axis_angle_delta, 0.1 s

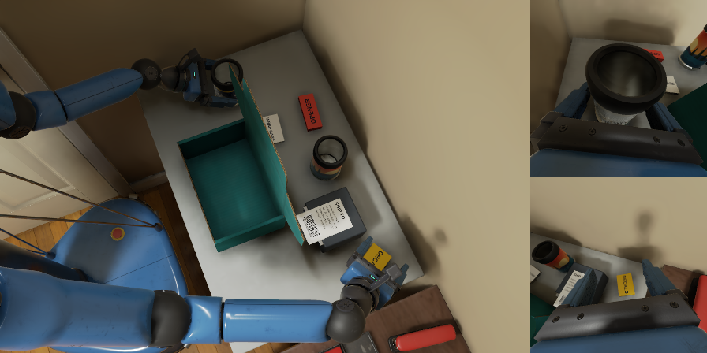R 707 -342 190, 70 36 -62, 46 -89 0, 81. L 576 231 57, 83 -20 -51, -24 -97 0, 94. Base. Camera 400 -407 1301, 13 28 -95, 92 -40 0

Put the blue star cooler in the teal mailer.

right position: 0.0 0.0 0.0
left position: 0.5 -0.1 -0.4; rotation: 0.78 0.60 -0.16 0.1
base: 0.0 0.0 0.0
